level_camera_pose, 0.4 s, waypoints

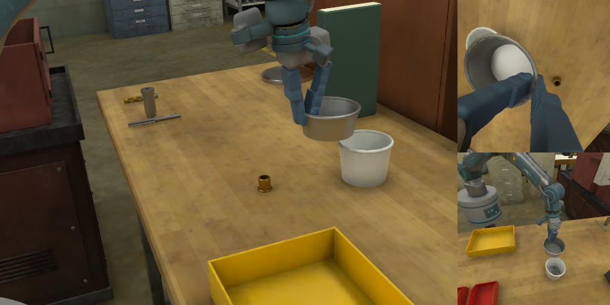R 109 339 868, 13 99 8, -94 14 -31, 5. Camera 491, -3 42 91, 100 7 0
R527585467513599508406514469005

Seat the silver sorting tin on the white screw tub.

R545587471512599510410515459000
